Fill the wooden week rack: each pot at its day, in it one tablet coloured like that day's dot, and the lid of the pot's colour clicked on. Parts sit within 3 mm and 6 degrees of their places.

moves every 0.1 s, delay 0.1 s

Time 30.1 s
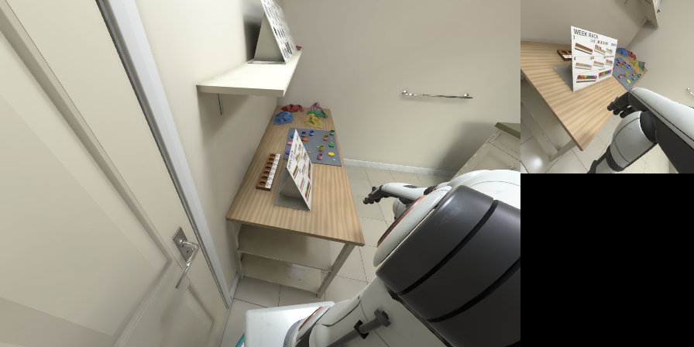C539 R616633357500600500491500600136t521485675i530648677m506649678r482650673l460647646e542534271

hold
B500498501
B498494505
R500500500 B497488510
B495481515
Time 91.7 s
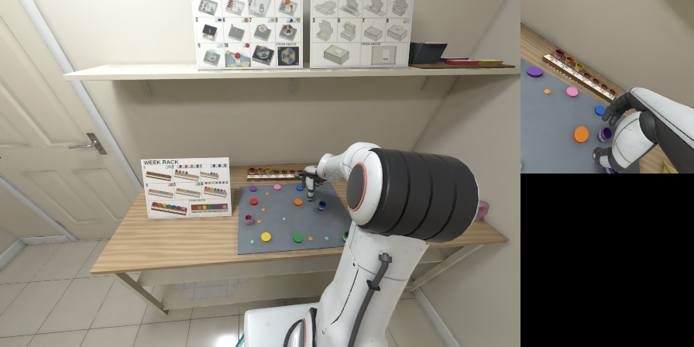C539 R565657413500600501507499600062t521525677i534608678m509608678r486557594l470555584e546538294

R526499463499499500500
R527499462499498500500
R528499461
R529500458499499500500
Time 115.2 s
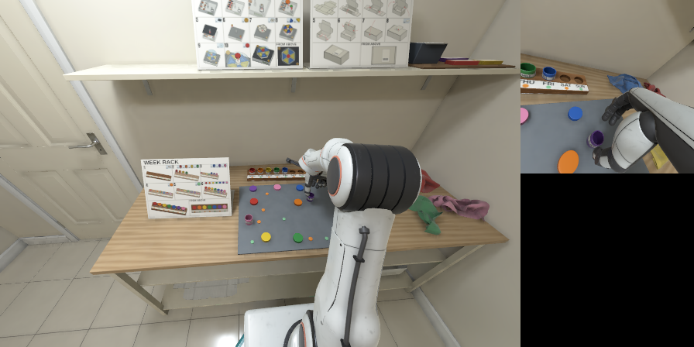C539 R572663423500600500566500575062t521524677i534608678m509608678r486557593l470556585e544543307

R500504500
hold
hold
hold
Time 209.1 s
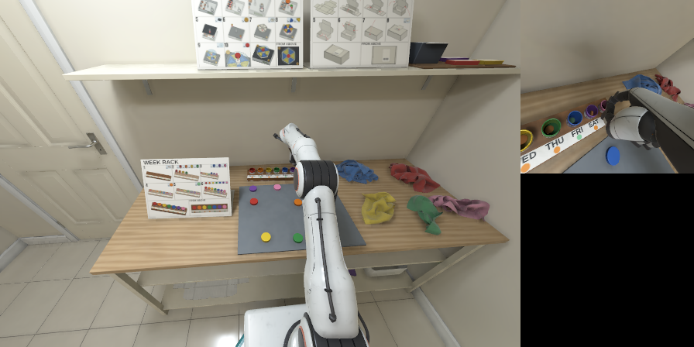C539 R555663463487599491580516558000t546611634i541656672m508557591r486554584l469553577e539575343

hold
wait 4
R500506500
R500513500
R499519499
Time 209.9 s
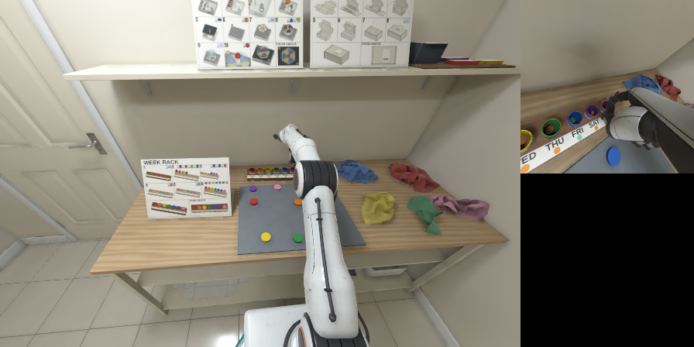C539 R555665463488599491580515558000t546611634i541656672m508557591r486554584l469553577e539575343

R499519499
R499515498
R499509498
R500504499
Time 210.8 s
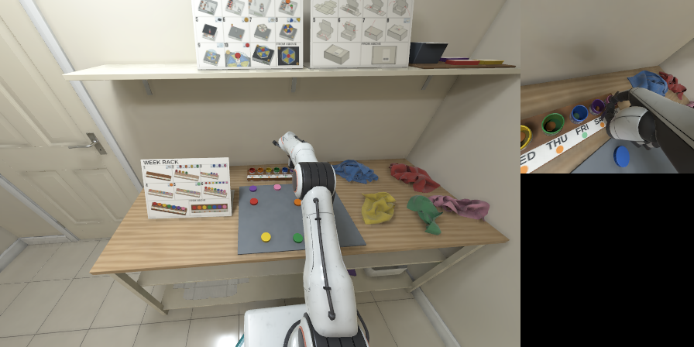C539 R554673463488599491580515558000t546611634i541656672m508557591r486554584l469553577e539577345

hold
hold
R501500500
hold
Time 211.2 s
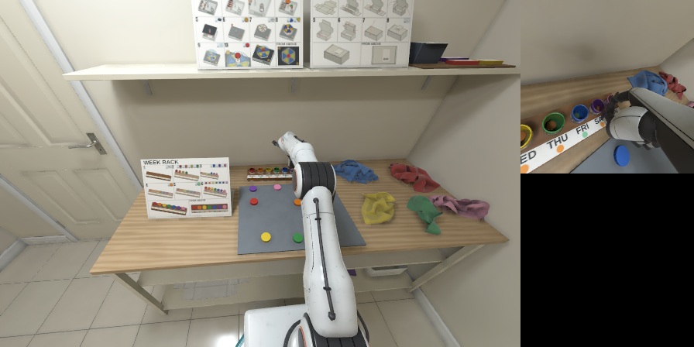C539 R554673463488599491580515558000t546611634i540656673m508557591r486554584l469553577e539577345

R501500500
hold
Ri501500500
hold
hold
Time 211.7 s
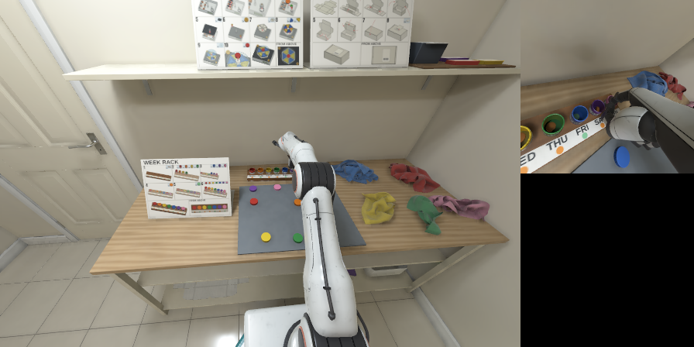C539 R554673464488599491580515558000t546611634i540656673m508557591r486554584l469553577e539578345

R500492499
R500485499
R500476499
R500474498
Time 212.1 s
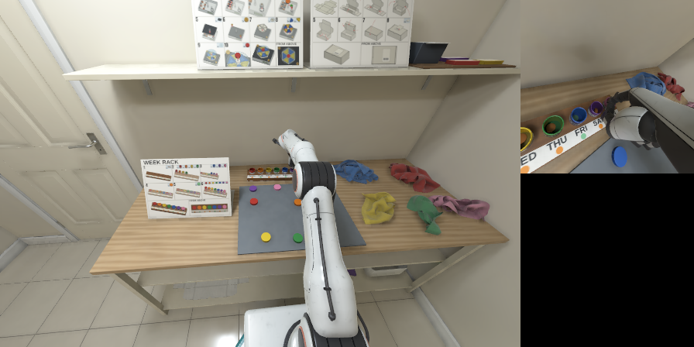C539 R554669463488599491580515558000t546611634i541656673m508557591r486554584l469553577e539577344

R498476499
R495484499
R486492499
R478496499
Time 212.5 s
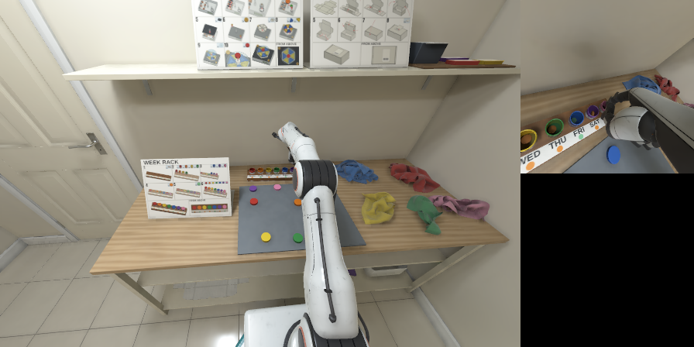C539 R552661463488599491580515558000t546611634i541656673m508557591r486554584l469553577e538574343

R475498499
R478500499
R486507499
R493514498
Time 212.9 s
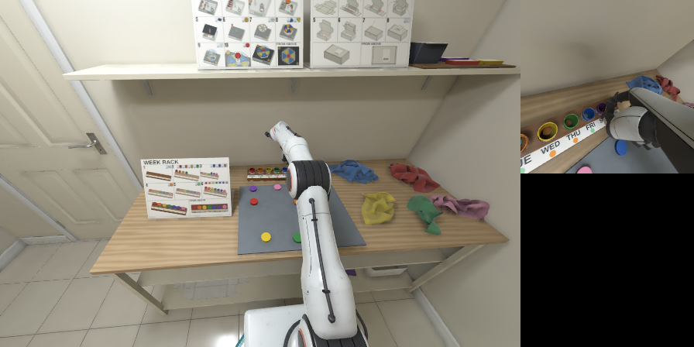C539 R543661463488599491580515558000t546611634i541656673m508557591r486554584l469553577e534575343

R499518498
R501516499
R503512498
R503507498
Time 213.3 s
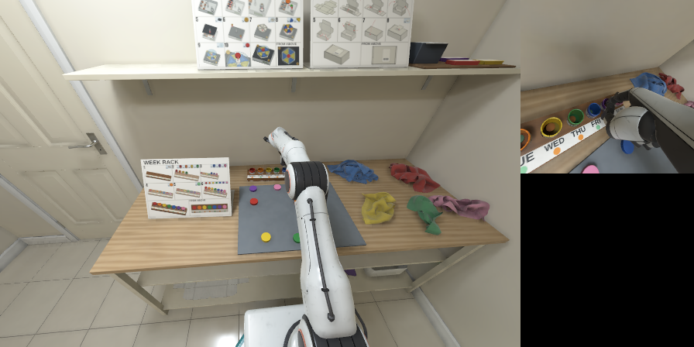C539 R542668463488599491580516558000t546611634i541656673m508557591r486554584l469553577e534577344

R502503499
hold
R500499499
hold
hold
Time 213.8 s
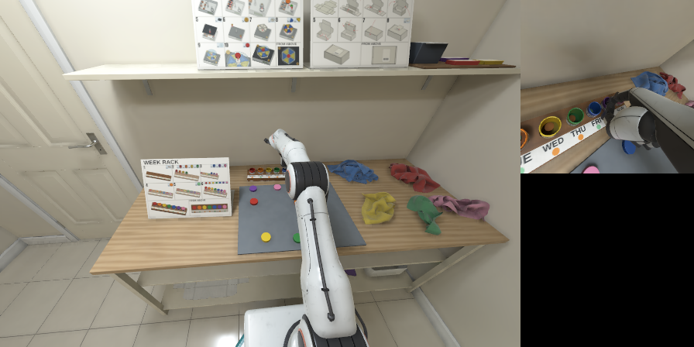C539 R542670463488599491580516558000t546611634i541656673m508557591r486554584l469553577e534577344

hold
R500500499
hold
R499500500
R498500500
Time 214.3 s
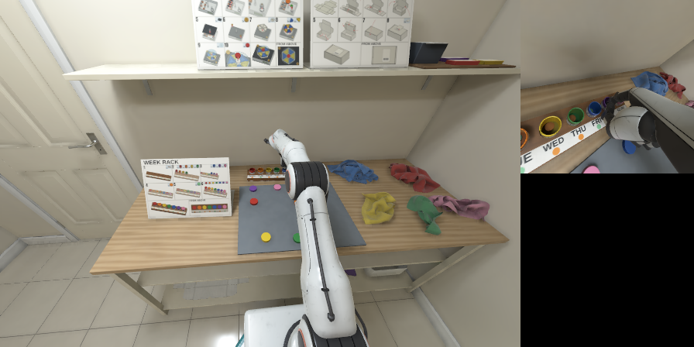C539 R542670463488599491580515558000t546611634i541656673m508557591r486554584l469553577e534577344

R497500500
R496500500
R496500501
R497500501
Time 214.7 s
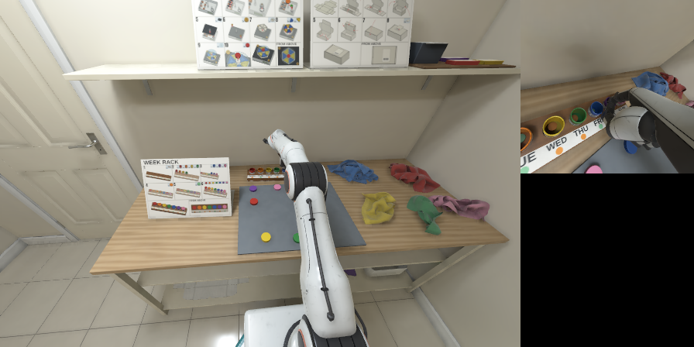C539 R541671464488599491580515558000t546611634i541656673m508557591r486554584l469553577e533577345

hold
hold
R500499499i500500499
hold
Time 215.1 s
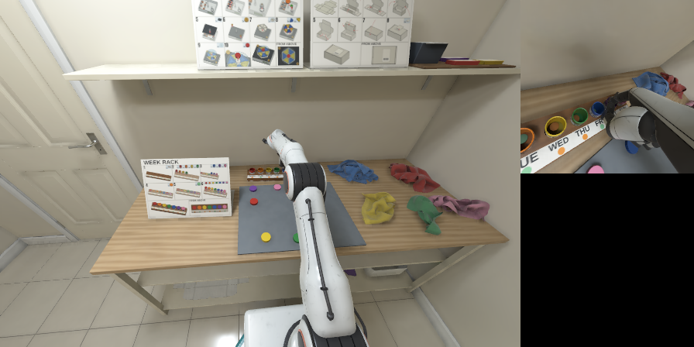C539 R540671464488599491580515558000t546611634i541656673m508557591r486554584l469553577e533578345

hold
R500499499
R500498499
R500491499i500500501
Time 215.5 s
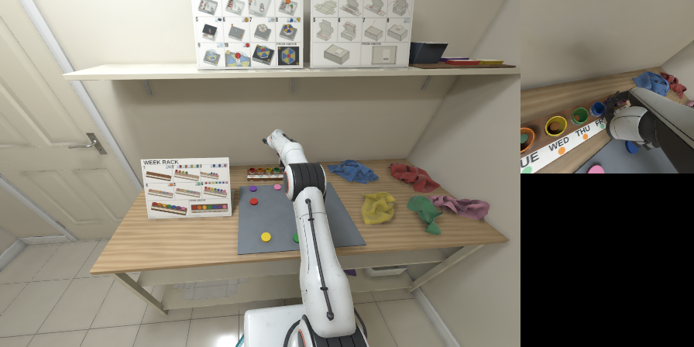C539 R540671464488599491580515558000t546611634i541656672m508557591r486554584l469553577e533578345

R500483499
R500477499
R498478498
R490484498
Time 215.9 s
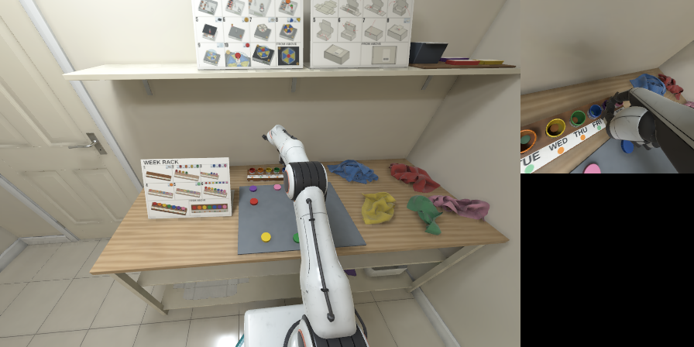C539 R540664464488599491580515558000t546611634i541656673m508557591r486554584l469553577e533577344

R482493498
R476498498
R476500497
R482507498
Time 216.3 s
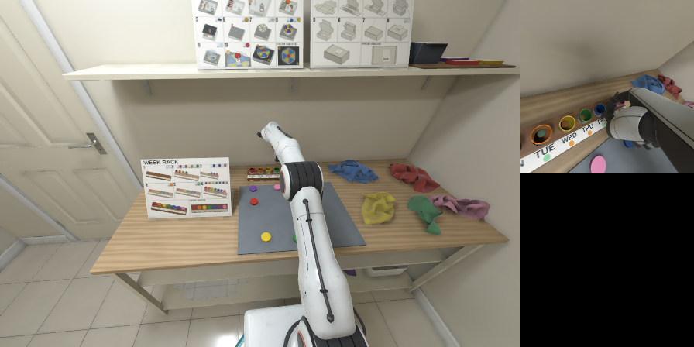C539 R532661463488599491580515558000t546611634i541656673m508557591r486554584l469553577e530576343

R491516499
R496523499
R498524499
R500518499
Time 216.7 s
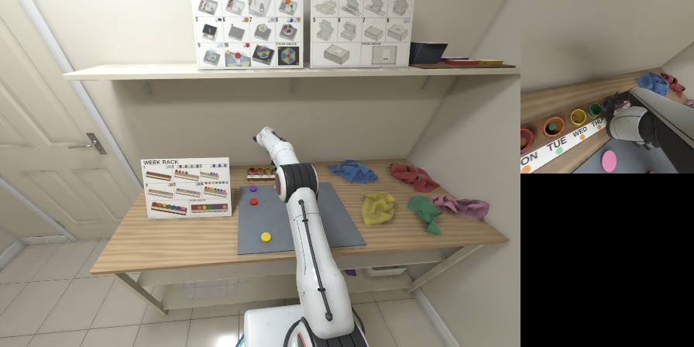C539 R527669463488599490580515558000t546611634i541656673m508557591r486554584l469553577e527579344

R500510499
R500504499
hold
hold
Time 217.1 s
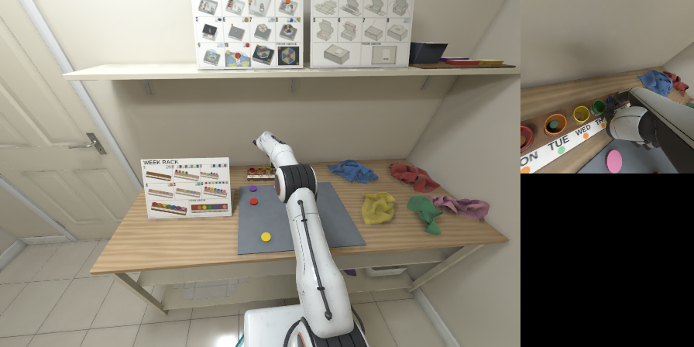C539 R527673463488599491580515558000t546611634i541656673m508557591r486554584l469553577e527580345

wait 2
R501500499i500500499
R501501499
hold
R502500498
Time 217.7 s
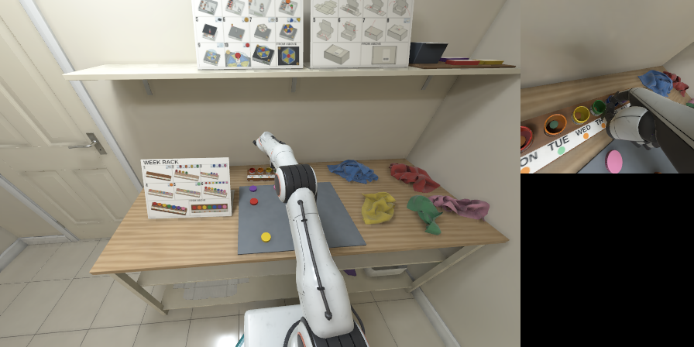C539 R527673463488599491580515558000t546611634i541656672m508557591r486554584l469553577e527580345

Ri500499501
R502500498
R501500498
hold
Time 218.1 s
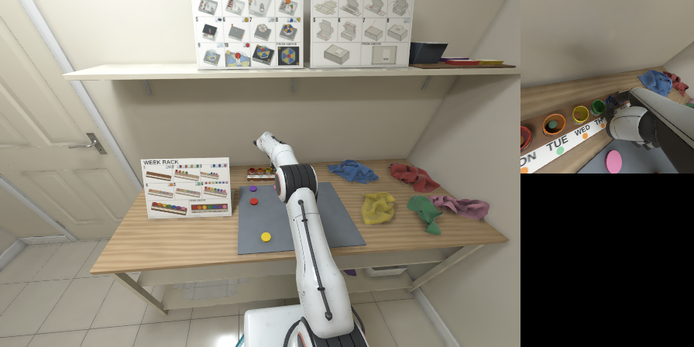C539 R528673463488599491580515558000t546611634i541656672m508557591r486554584l469553577e527580345

Ri499499500
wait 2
R501492499
R501484498i499499501
R501476499
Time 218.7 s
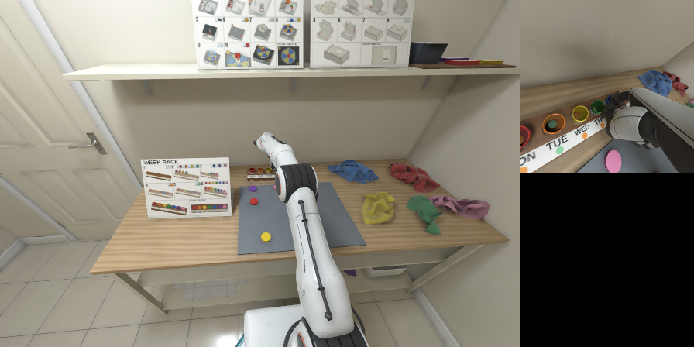C539 R528673463488599491580515558000t546611634i541655672m508557591r486554584l469553577e527579345

R500473499i500501500
R497477499500499500500
R492485498500497500500
R484492497500496500500
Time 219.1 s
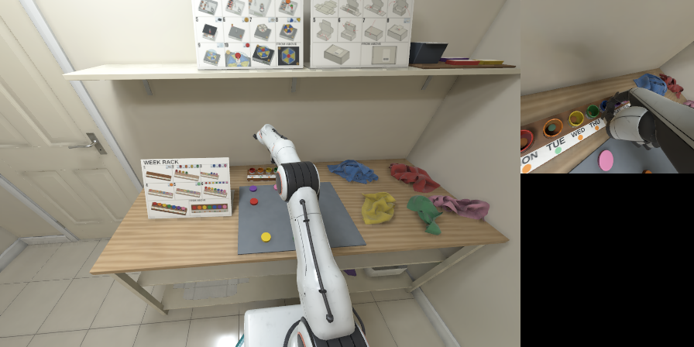C539 R527663463488599491580515559000t546611634i540656672m508557591r486554584l469553577e528576343

R478496496500495500500
R477500496500496500500
R481503497500497500500
R490510498500498501500
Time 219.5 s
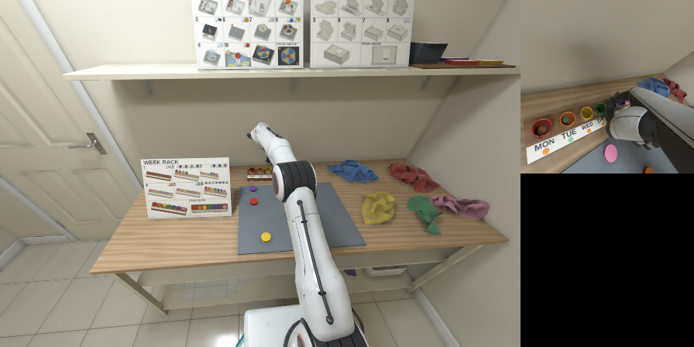C539 R519661462489599490576515563000t546611634i540656672m508557591r486554584l469553577e525575342

R496519499
R499522500
R499520500500500500500
R499514499
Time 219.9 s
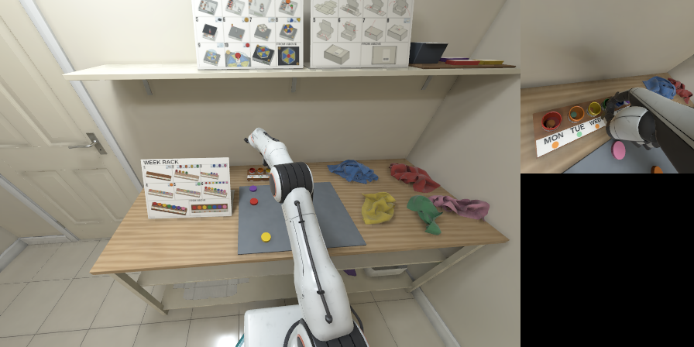C539 R516668461488599490575516565000t546611634i540656672m508557591r486554584l469553577e523577343

R499509499
R500503499
hold
hold
